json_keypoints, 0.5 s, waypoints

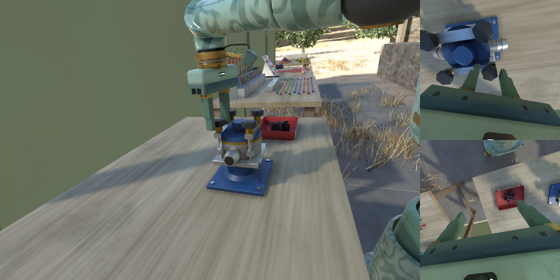R 399 -244 369, 0 0 -100, 0 100 0, 110. L 597 262 164, 0 0 -100, 33 95 0, 41. Base. Camera 401 707 309, 42 -83 -36, -91 -41 -11
{"right": {"points": [399.1, -244.1, 489.0, 399.2, -309.0, 369.0, 399.1, -179.0, 369.0]}, "left": {"points": [597.0, 262.1, 284.1, 607.2, 290.4, 164.0, 587.3, 232.8, 164.2]}, "base": [0.0, 0.0, 0.000]}

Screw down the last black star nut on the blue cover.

{"right": {"points": [398.9, -243.9, 489.1, 399.0, -308.9, 369.1, 398.9, -178.9, 369.1]}, "left": {"points": [598.2, 261.8, 284.5, 608.0, 263.9, 164.5, 587.7, 258.7, 164.6]}}
